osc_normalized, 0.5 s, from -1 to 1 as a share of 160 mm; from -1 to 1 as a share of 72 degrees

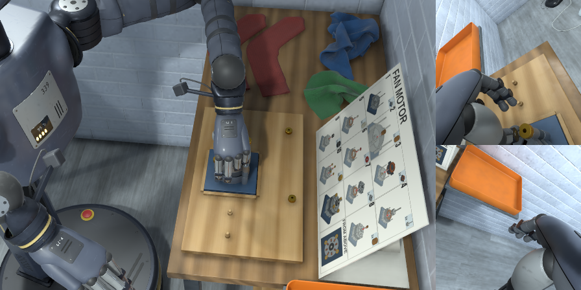R 405 -271 277, 0 0 -100, 100 0 0, 96, tips 15 -12 123, 21 106 124, 4 106 125, -13 107 122, -28 104 102. L 467 122 115, 0 0 -100, -42 91 0, 27, tips 12 -26 124, 24 -67 125, 6 -67 125, -10 -40 66, -21 -39 60. Camera 721 -523 1049, -24 58 -78, 92 38 0

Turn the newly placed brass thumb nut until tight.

[0.000, 0.000, 0.000, 0.000, 0.000, 0.000, -1.00, 0.000, 0.000, 0.000, 0.000, 0.000, 0.000, 0.000, 0.000, 0.000, 0.000, 0.000, 0.000, 0.000, 0.000, 0.000, -0.097, -0.051, 0.000, 0.000, 0.000, 0.000, 0.53, 0.011, 0.005, -0.003, 0.000, 0.000, 0.000, 0.000, 0.000, 0.000, 0.000, 0.000, 0.000, 0.000, 0.000, 0.000]
